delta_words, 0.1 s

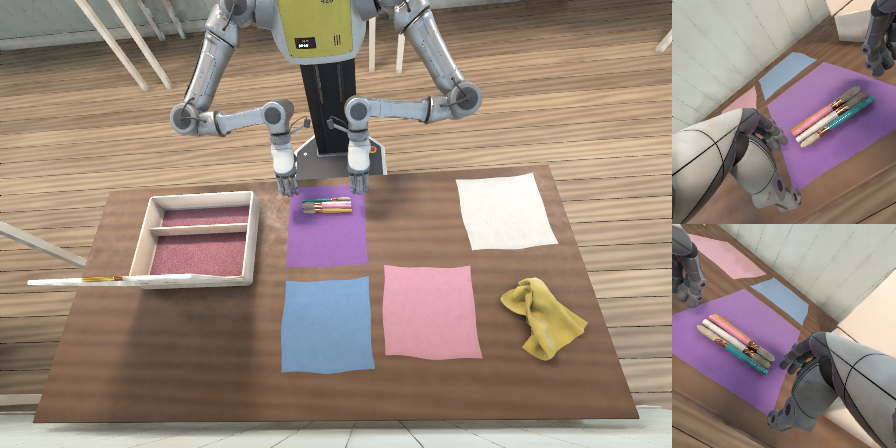R -223 930 623, 0 100 0, 1 0 -100, 64, tips 12 11 134, 25 91 135, 6 92 135, -11 93 131. L -15 938 625, 0 100 0, -1 0 100, 69, tips 12 -8 134, 24 -94 136, 6 -93 135, -11 -92 131. Base. Camera 999, -8 89 44, 100 9 0

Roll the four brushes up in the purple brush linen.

R left 1 down 6 close 8t501505500i500495500m500495500r500495500 L right 1 down 4 close 8t501495500i500505500m500505500r500505500 B500500500
